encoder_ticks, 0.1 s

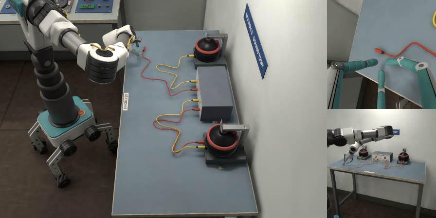R joints 37 98 -55 141 -132 31 39, 425 -236 52, 62 33 -71, -62 -34 -71, 20, tips 0 -16 199, 14 8 200, -15 8 199. Torso joints 293. Base. Camera -284 -1325 1128, 40 49 -77, 77 -64 0
2470,3159,1426,3656,547,2405,2490,20,0,-16,199,14,8,200,-15,8,199,293,0,0,2048

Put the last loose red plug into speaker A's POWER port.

2469,3140,1432,3644,555,2415,2479,20,0,-17,199,14,8,200,-14,8,199,293,0,0,2048
